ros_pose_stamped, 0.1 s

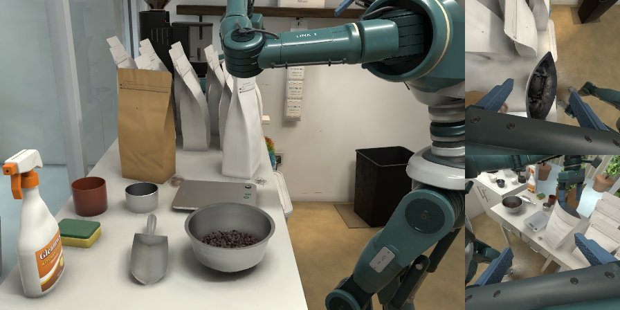R 327 -92 472, 20 80 -56, 95 -2 32, 110. L 519 175 369, 21 -38 -90, -88 -47 0, 99. Camera -311 1075 527, 65 -67 -36, -71 -70 2
right_pose: {position: {x: 0.3274, y: -0.0919, z: 0.4719}, orientation: {x: -0.578, y: -0.669, z: -0.417, w: 0.209}}
right_gripper: {position: 0.1100}
left_pose: {position: {x: 0.5191, y: 0.1752, z: 0.3686}, orientation: {x: 0.835, y: -0.502, z: 0.193, w: 0.114}}
left_gripper: {position: 0.0995}

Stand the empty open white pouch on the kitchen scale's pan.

right_pose: {position: {x: 0.3276, y: -0.0918, z: 0.4720}, orientation: {x: -0.578, y: -0.669, z: -0.417, w: 0.209}}
left_pose: {position: {x: 0.5187, y: 0.1740, z: 0.3455}, orientation: {x: 0.835, y: -0.502, z: 0.194, w: 0.114}}
left_gripper: {position: 0.0920}
